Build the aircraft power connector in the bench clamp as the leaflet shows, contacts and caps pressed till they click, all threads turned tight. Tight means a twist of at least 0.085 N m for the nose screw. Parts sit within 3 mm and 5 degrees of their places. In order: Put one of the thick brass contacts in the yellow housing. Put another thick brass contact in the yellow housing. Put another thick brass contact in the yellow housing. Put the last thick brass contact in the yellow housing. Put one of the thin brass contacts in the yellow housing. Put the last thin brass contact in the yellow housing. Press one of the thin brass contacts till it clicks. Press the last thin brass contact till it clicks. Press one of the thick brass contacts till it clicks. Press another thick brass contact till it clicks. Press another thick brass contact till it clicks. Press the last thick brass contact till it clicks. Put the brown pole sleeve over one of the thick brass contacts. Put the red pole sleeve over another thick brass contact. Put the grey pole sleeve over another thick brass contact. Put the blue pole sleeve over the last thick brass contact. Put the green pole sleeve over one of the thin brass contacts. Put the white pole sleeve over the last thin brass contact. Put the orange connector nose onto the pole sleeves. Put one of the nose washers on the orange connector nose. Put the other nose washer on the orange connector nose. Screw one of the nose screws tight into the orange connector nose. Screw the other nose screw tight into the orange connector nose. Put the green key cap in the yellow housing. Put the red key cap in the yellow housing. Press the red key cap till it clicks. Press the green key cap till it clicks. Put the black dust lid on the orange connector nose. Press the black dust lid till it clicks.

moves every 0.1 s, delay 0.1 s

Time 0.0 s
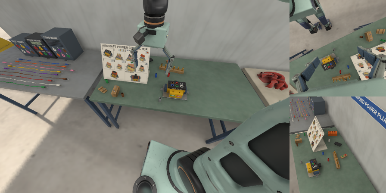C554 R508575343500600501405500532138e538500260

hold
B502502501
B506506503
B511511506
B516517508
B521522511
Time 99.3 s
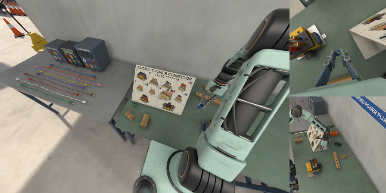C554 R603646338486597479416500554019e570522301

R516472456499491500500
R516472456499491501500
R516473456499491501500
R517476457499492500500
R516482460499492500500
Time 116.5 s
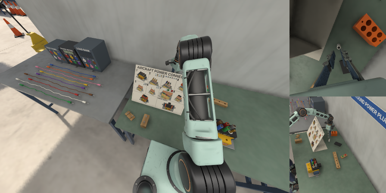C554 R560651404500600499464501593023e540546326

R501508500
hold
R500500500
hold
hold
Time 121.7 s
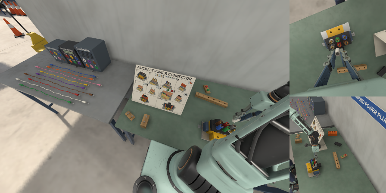C554 R633626303500600500407500537019e567506272

R505518480
R502517493499499500500
hold
hold
hold
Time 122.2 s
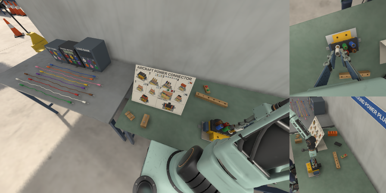C554 R635632295500600500405500532019e571507270

hold
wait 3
R500503501499500499500
R500507501
R500508501
R500507500
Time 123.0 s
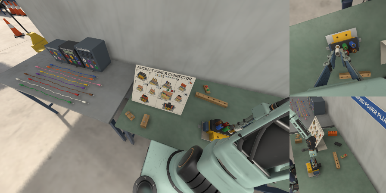C554 R635633296501600499405501532019e571507271

R500509499
R500513500
R500515500
R500514500
R500513500
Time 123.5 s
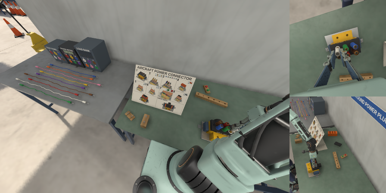C554 R634639296500600499405501532019e574509273

R500512500
R500508500
hold
hold
R500502500500500500510
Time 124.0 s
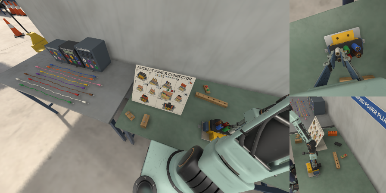C554 R635644296501600499405501532019e577511275

R500502500500500500504
hold
hold
R499494501
R499485501
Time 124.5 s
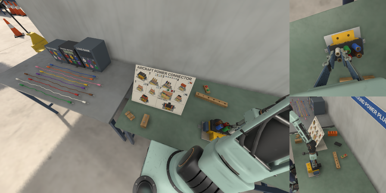C554 R635644295501600499405501532023e577511275

R500484500
R501491500
R501498500
hold
hold
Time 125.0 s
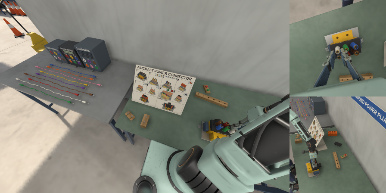C554 R635639296501600499405501532023e574509273

R499489503500500500540
R498480510500500500540
R496481526501501500540
R494489541502502500540
R492495550502502499536
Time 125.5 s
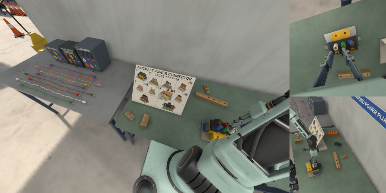C554 R634633301501600500405501532042e571508273

R490499552503502499500
R489501552503502499500
R489501552503502499500
R487501552503502499500
R486500552504502499500
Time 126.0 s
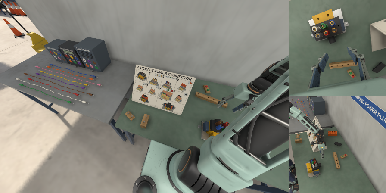C554 R628632329503600504407501536078e569511282

R486500552504503499500
R485500551503502498500
R483500550503502498500e490510523
R481500550504502499500
R480500549504502499500
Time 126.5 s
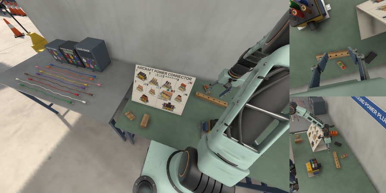C554 R619632356505599509408501540078e566516294

R479500548504502498500
R476500548504502498500
R474501547503503498500
R473501545503503499500
R471500544504502499500
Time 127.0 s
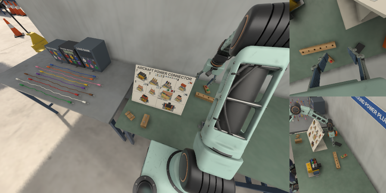C554 R607632382508599515410501545078e560523305

R468500542504502498500
R465500541503502498500
R462501538503502499500
R460500535504502499500
R458500531504502498500
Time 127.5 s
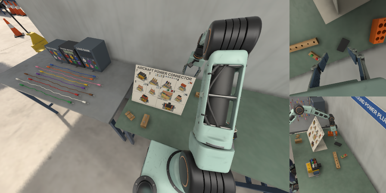C554 R588632405511597519412501548078e551531315

R455500530503502498500
R455501528503502498500
R455500527503502499500
R455500527503502499500
R454501528503502499500
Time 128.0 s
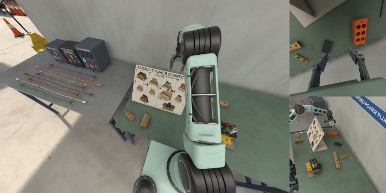C554 R564632420515596524415500552078e538539321

R456505527503502498500
R459509525503502498500
R466519521
R474527516502501500500
R485533510
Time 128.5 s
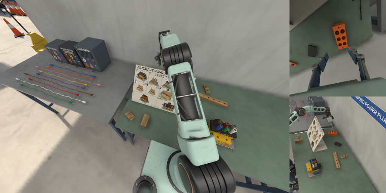C554 R541636434519594527417501555078e527554328

R492533505501500500500
R497529502
R499523501
R500513500
hold
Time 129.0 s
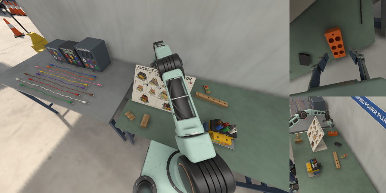C554 R537652436519594528417500556078e525565332

hold
R500500500
hold
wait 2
R500507500
R500514500
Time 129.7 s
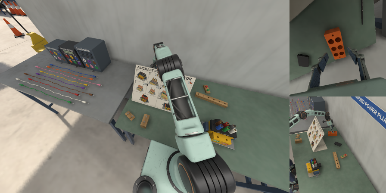C554 R537654437519594528417500556078e525565332

R500519500
R500518500
R500517500
R500515500
R500509500
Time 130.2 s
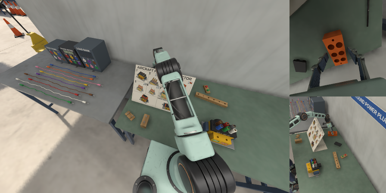C554 R537663437519594528417500556078e525570333

hold
hold
hold
R500500500500500499474
hold
R500500500500500500500
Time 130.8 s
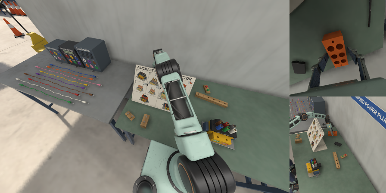C554 R537665437519594528417500556077e524571333

hold
hold
hold
R500500500500500500493
R500497500
R500492500
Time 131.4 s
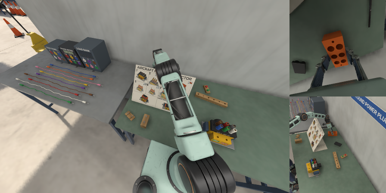C554 R537665436519594528417500556057e524571333

R500478500
R500464500
R499451500
R500447500
R503446498500501500500
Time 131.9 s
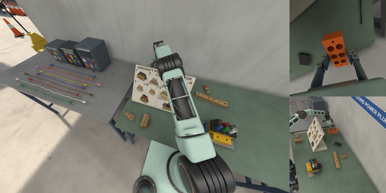C554 R536648436519594529417500556057e525563331

R508448496500502500500
R519455489500504500504e503473489
R530464482500507500500
R539479476500509500500
R545491474500511500500
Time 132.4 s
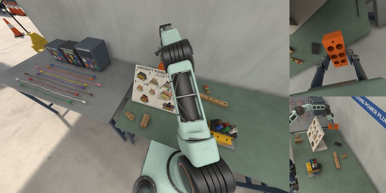C554 R546625431521594527422500562057e527549326

R546499472499511500500
R545500471499511499500
R545500470500512499500
R544501469500512500500
R544501467500512500500
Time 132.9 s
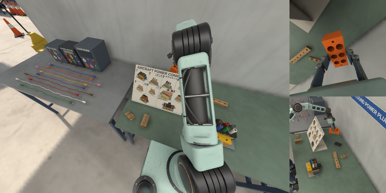C554 R571624416527594522436500577057e532536318

R542500467499512500500
R541500465499512500500
R540501464500512500500
R538501462500512500500
R537500461499512499500
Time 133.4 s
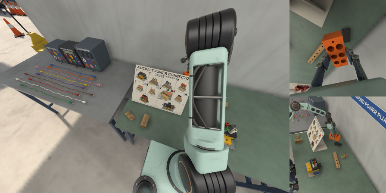C554 R594625397530594516455499589057e538528312

R535501460499512499500
R534501458499512500500
R530500456500512500500
R528500454500512500500e502490489
R524501452500512500500e501490489
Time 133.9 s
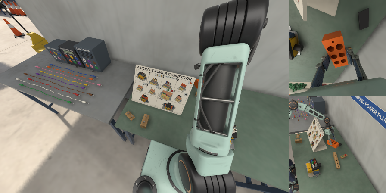C554 R613626375533594509476499597057e542522306

R522501451499512500500e503490487
R518501449499512500500
R514501448499512500500
R511500448499512499500
R509500447499511500500
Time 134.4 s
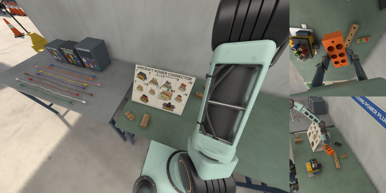C554 R624627348534594501498500600057e543515298

R507501447500511500500
R507501446500511500500
R507501447499511500500
R507500447499511500500
R507501448499511500500
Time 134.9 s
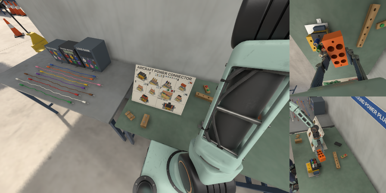C554 R628628319534594494518499598057e544509288

R506501452500510500500
R505506466499508500500
R503510481499505500500
R502507493
R500502497
